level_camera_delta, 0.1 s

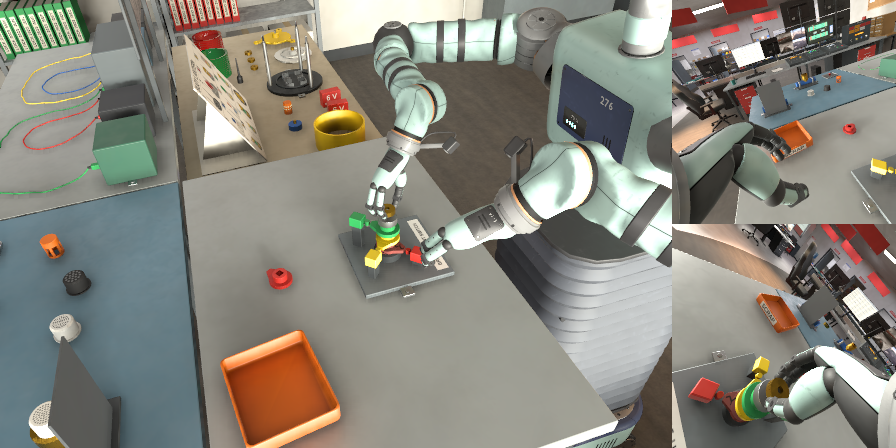R 56 625 768, 1 100 1, -76 2 -65, 22, tips 14 24 104, 20 58 105, 5 59 105. L 119 513 530, -20 88 42, 90 0 44, 42, tips 13 -12 104, 20 -66 105, 5 -66 105. Base. Camera 754, -5 65 76, 100 7 0

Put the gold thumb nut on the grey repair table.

R499500500499441500485t500518494i498489498m500488496 L500500499500500500501t500500500i500499500m500500500 B500500500
